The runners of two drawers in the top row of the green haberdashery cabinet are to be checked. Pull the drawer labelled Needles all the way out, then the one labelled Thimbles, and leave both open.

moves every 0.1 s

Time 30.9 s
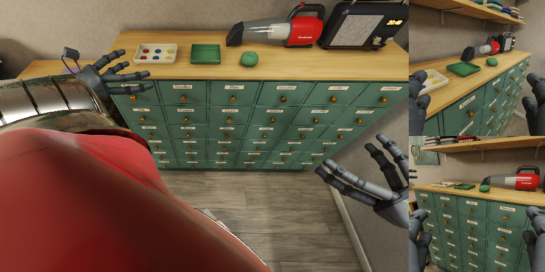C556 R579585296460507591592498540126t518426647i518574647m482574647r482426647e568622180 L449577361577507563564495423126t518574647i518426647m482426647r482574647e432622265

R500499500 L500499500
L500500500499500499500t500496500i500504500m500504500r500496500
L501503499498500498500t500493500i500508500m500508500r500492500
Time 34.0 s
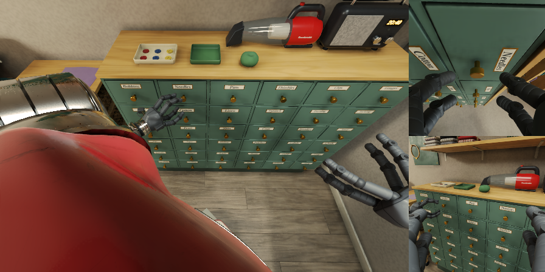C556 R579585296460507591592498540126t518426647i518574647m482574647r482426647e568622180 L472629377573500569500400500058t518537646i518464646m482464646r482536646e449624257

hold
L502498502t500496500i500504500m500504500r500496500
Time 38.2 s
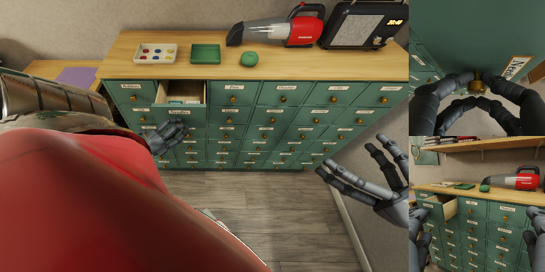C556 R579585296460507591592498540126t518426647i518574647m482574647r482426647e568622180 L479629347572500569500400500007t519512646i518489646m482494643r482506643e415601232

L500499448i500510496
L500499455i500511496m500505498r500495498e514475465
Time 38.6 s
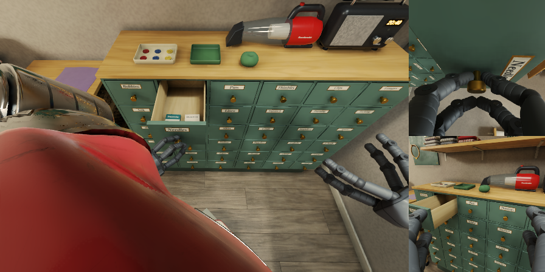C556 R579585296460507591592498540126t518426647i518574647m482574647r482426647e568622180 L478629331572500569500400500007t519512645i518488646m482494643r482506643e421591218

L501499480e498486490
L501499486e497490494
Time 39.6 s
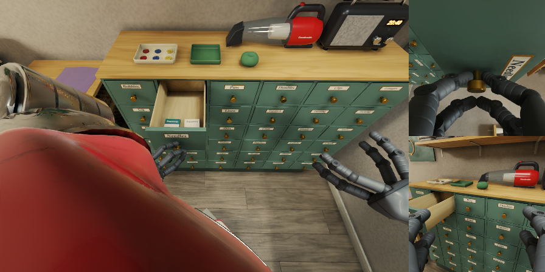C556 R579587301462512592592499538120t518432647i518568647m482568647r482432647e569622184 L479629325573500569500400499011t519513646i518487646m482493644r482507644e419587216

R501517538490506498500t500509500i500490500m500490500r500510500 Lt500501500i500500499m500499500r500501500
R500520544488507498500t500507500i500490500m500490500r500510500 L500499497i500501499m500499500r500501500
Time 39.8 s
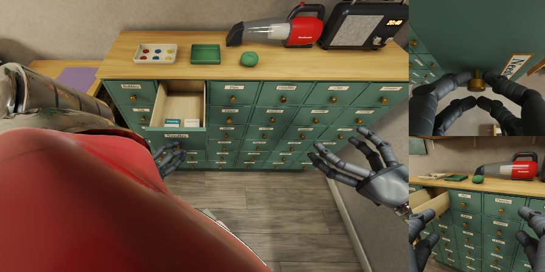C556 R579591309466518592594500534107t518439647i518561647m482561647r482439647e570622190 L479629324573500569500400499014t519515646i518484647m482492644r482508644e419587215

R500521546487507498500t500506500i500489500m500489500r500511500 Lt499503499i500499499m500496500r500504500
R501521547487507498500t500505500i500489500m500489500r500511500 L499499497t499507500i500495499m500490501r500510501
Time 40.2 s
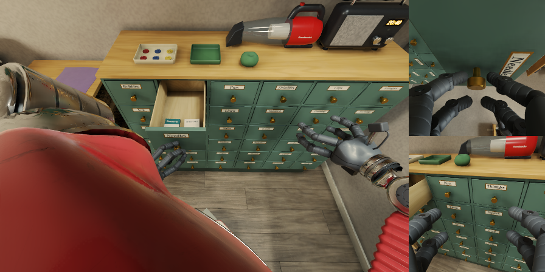C556 R579601329476536590597502525086t518446647i518548647m482548647r482452647e570621208 L478629324573500569500400499027t519522646i518479646m482484645r482516645e419586215

R499521547487508498500t500508500i500489500m500489500r500511500 L485501493t500502500i500497500m500494501r500506501
R500521548487508498500t500508500i500496500m500496500r500504500 L476502490t500502500i500497500m500494501r500506501
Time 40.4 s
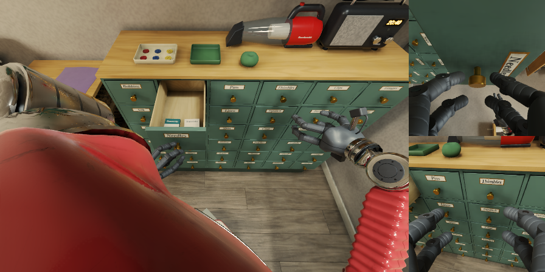C556 R579606339482544588598503519075t518451647i518542647m482542647r482458647e569619218 L476629322573500569500400500031t518524646i518477646m482481646r482519646e419585214

R501521547487507498500t500509500i500496500m500496500r500505500 L471503488t500506501i500494501m500490501r500510501
R500521547487507498500t500509500i500497500m500497500 L468504487t500509501i500491501m500489501r500511501
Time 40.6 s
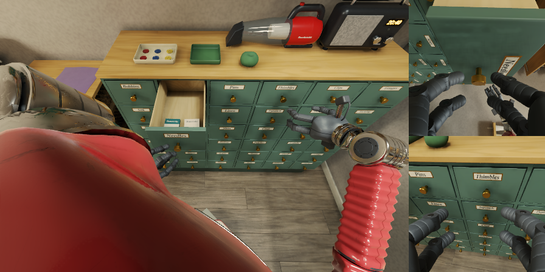C556 R580611349487552584599503514068t518456647i518540647m482540647r482460647e568615228 L469630320573500569500400500036t518527646i518474646m482476646r482524646e418582213

R500521547487508498500t500500499i500493499m500493499r500507499 L470503489t500510500i500489500m500488500r500512500
R500521546488508497500t500509498i500481496m500481496r500518496 L474503490t500511500i500489500m500488500r500512500
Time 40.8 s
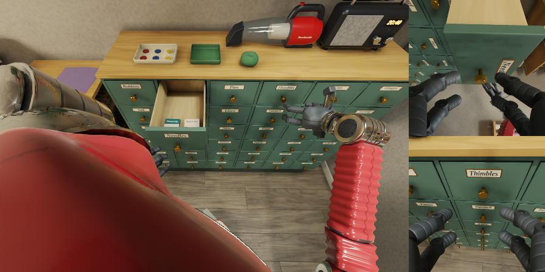C556 R580616358492560580600503508061t518460647i518537647m482537647r482463647e567610237 L463631317573500569500400500048t518533647i518468647m482469647r482531647e417580212

R500519543489507498500t500503500i500500499m500500499r500499500e504468541 L481502493t500511500i500488500m500488500r500512500
R500516536490505498500i500505501m500505501r500495501e508468535 L488501495t500511500i500488500m500488500r500512500
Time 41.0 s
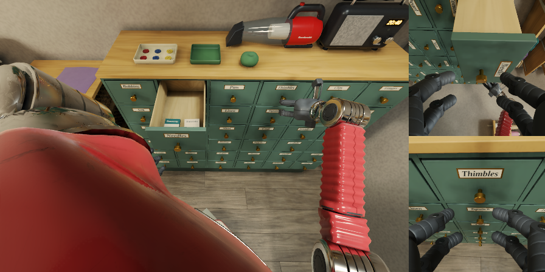C556 R580620368497567574600501503047t518464646i518527645m482527645r482472645e567604246 L459632315573500569500400500062t518540647i518462647m482462647r482538647e417579212

R502511525493504499500e506474526 Lt500511500i500488500m500488500r500512500
R500507517496503499500e503482517 Lt500511500i500488500m500488500r500512500
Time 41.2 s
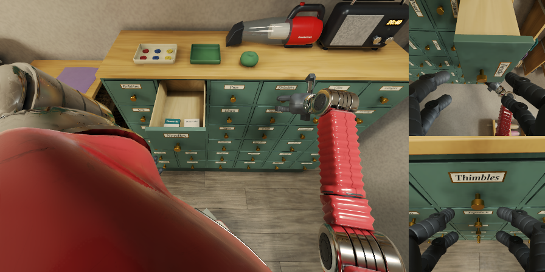C556 R580622372499570571600500501055t518463647i518534646m482534646r482465647e568598252 L457632315573500569500400500073t518545647i518456647m482456647r482544647e416579212

hold
R500500502
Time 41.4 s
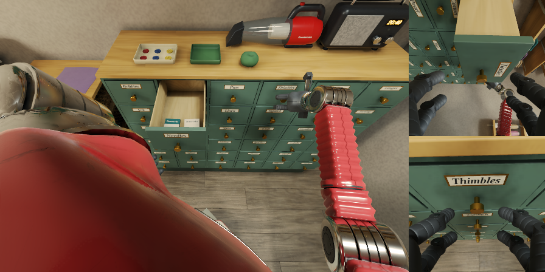C556 R580624375501572570600500499057t518463647i518536647m482536647r482464647e569595254 L457632315573500569500400500087t518552647i518449647m482449647r482551647e416579212

hold
hold
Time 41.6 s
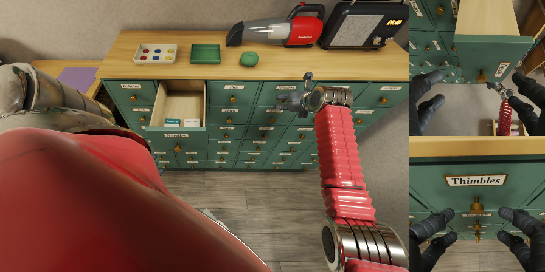C556 R580624376501572570600500499058t518463647i518537647m482537647r482464647e569595254 L457632315573500569500400500092t518554647i518446647m482447647r482553647e416579212

hold
hold
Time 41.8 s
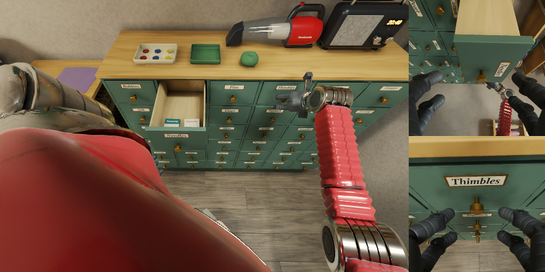C556 R580624376501572570600500499058t518463647i518537647m482537647r482464647e569595254 L457632315573500569500400500092t518554647i518446647m482447647r482553647e416579212

R500498499 L500498500
hold
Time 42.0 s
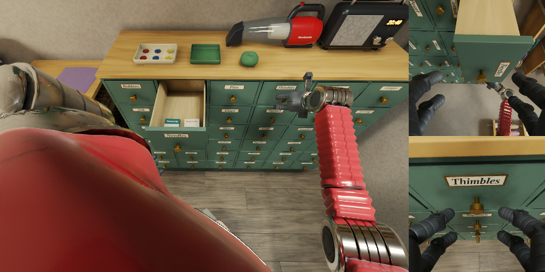C556 R580624376501572570600500499058t518463647i518537647m482537647r482464647e569595254 L457632315573500569500400500092t518554647i518446647m482447647r482553647e416579212

hold
hold
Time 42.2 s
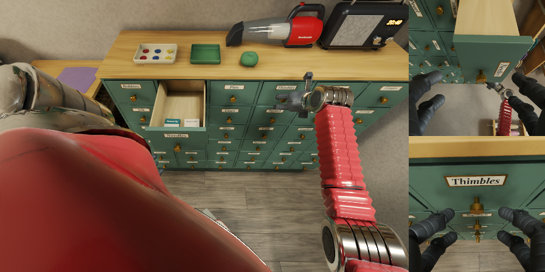C556 R580624375501572570600500499058t518463647i518537647m482537647r482464647e569595254 L457632315573500569500400500092t518554647i518446647m482447647r482553647e416579212

R499502503t500504500i500496500m500496500r500504500
R500506507t500503499i500496499m500496499r500504499e503493505
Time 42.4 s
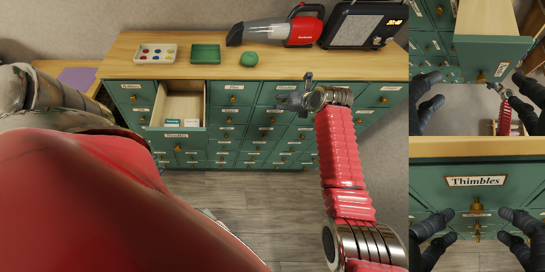C556 R580624376501572570600500499056t518464647i518536647m482536647r482464647e569595255 L457632315573500569500400500092t518554647i518446647m482447647r482553647e416579212

R500510510t500512497i500482496m500482496r500518496e504490508
R501512511t500502500i500498500m500498500r500502500e504488509
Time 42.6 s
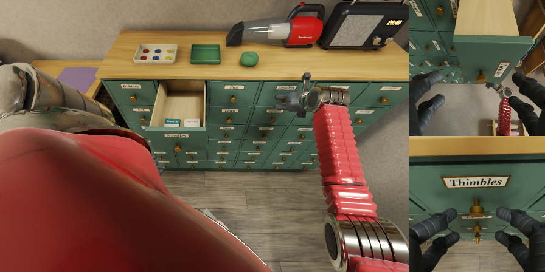C556 R580627378501572570600500499046t518468646i518530646m482530646r482470646e570593256 L457632315573500569500400500092t518554647i518446647m482447647r482553647e416579212

R499510511t500503501i500498501m500498501r500502501e502488509
R500508509t500503502i500500502m500500502r500500502e502489509
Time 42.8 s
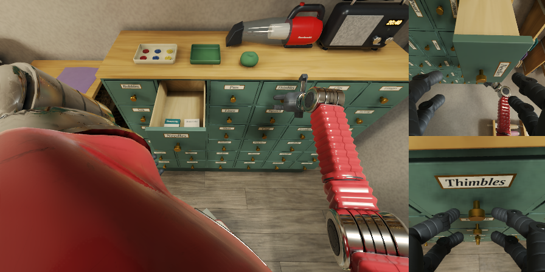C556 R580629381501572570600500499043t518470646i518528646m482528646r482472646e570590258 L457632315573500569500400500092t518554647i518446647m482447647r482553647e416579212

R500505506t500508501i500493501m500493501r500507501e502492506
R500502503t500510500i500490500m500490500r500510500e503494504
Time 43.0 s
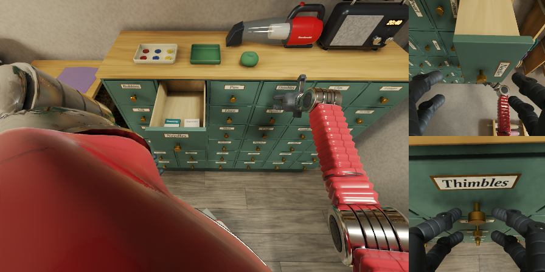C556 R580631382501572570600500499036t518474647i518526647m482526647r482474647e570589259 L457632315573500569500400500092t518554647i518446647m482447647r482553647e416579212

R500500501t500511500i500489500m500489500r500511500e502497502
Rt500506499i500491499m500491499r500509499e501500501
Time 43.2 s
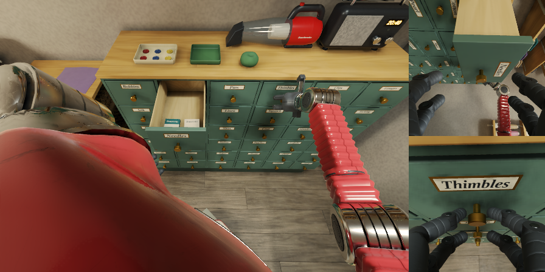C556 R580631382501572570600500499026t518479647i518521647m482521647r482479647e571588260 L457632315573500569500400500092t518554647i518446647m482447647r482553647e416579212

Rt500509497i500487496m500487496r500513496
Rt500516493i500477489m500478490r500522490
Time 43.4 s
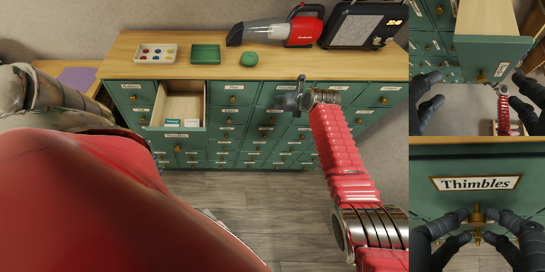C556 R580631382501572570600500499019t518483647i518518647m482514646r482486646e571588260 L457632315573500569500400500092t518554647i518446647m482447647r482553647e416579212

Rt500523488i500468482m500472484r500528484
Rt500523488i500468482
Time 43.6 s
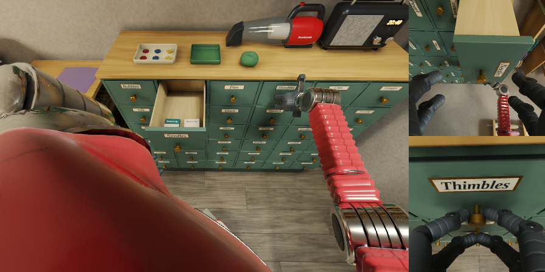C556 R580631383501571570600500499007t519488644i518511644m482505642r482495642e571587260 L457632315573500569500400500092t518554647i518446647m482447647r482553647e416579211

Ri500473484m500480487
Rt500518491i500472485m500479488r500521488
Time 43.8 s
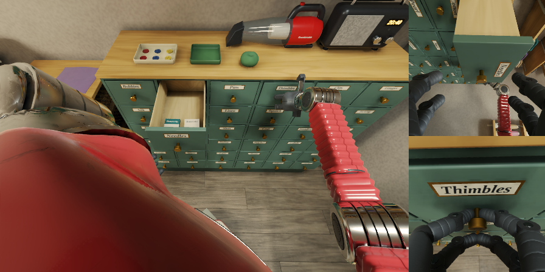C556 R580631383501572570600500499005t518490644i518510644m482505642r482495642e571587260 L457632315573500569500400500092t518554647i518446647m482447647r482553647e416579211

Rt500518492i500473486m500479489
Ri500474486m500480489r500520489
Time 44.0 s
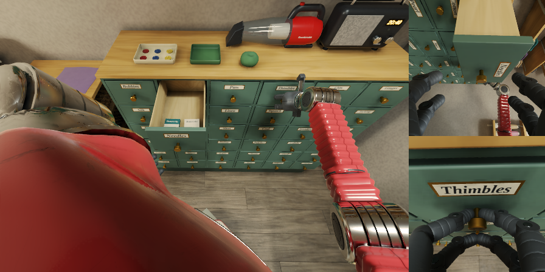C556 R580631383501572570600500499004t518490644i518510644m482505642r482495642e571587260 L457632315573500569500400500092t518554647i518446647m482447647r482553647e416579211

R501500494
R501500489t500515492i500476487m500482490r500518490e508509490
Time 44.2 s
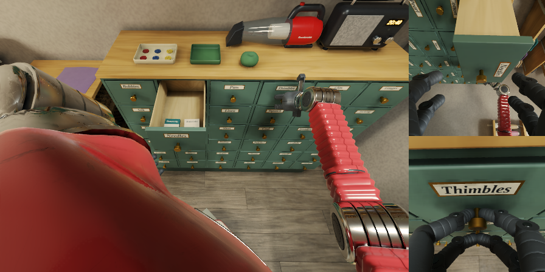C556 R580631382501572570600500499004t518490644i518510644m482505642r482495642e571588259 L457632315573500569500400500092t518554647i518446647m482447647r482553647e416579211

R501500480t500514493i500478489m500484492r500516492e512518481
R500500471t500513494i500480490m500486493r500514493
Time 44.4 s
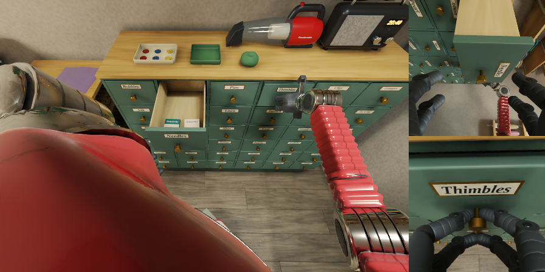C556 R580631381501572570600499499005t518490644i518510644m482505642r482495642e573590256 L457632315573500569500400500092t518554647i518446647m482447647r482553647e416579211

R500500460t500512495i500481491m500487494r500513494
R500500453t500511495i500482491m500488494r500512494
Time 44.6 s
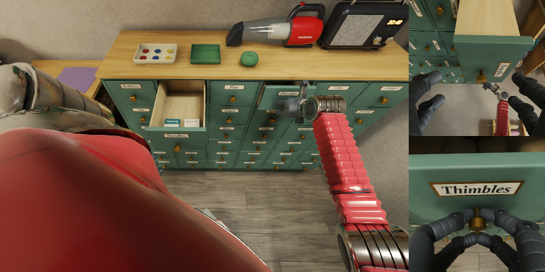C556 R580631373501572570600499499005t518490645i518511645m482505642r482494642e576596250 L457632315573500569500400500092t518554647i518446647m482447647r482553647e416579211

R500500445t500510495i500483492m500489495r500511495e507536452
R500501441t500509496i500484493m500490496r500510496
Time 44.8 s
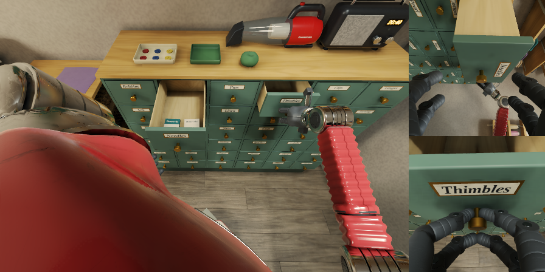C556 R580631362501571570600499499005t518490645i518511645m482505643r482494643e577604240 L457632315573500569500400500092t518554647i518446647m482447647r482553647e416579211

R500500439i500485493m500491496r500509496
R500500439t500508496i500486493m500492496r500508496
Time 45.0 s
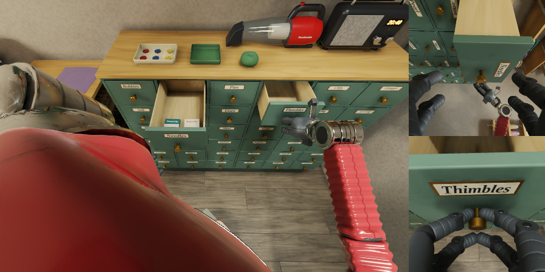C556 R580631351501571570600499499005t518490645i518511645m482506643r482494643e579610230 L457632315573500569500400500092t518554647i518446647m482447647r482553647e416579211

R500500442i500487494m500493496r500508496
R499500448t500507497m500493497r500507497
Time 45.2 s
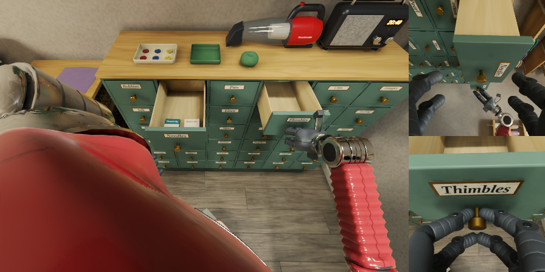C556 R580631339501571570600499499005t518489645i518511645m482506643r482494643e579614220 L457632315573500569500400500092t518554647i518446647m482447647r482553647e416579212

R499500457i500488495m500494497
R499500465499500501500m500493497
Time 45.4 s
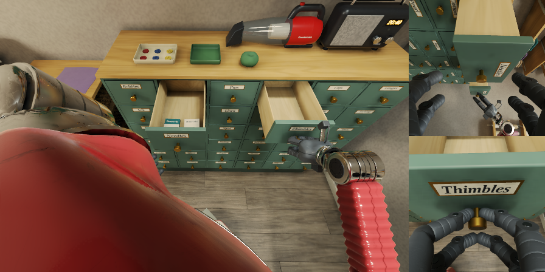C556 R580631330501571570600499499006t518489645i518511645m482506643r482494643e580616212 L457632315573500569500400500092t518554647i518446647m482447647r482553647e416579212

R500500475
R500500482e504501483
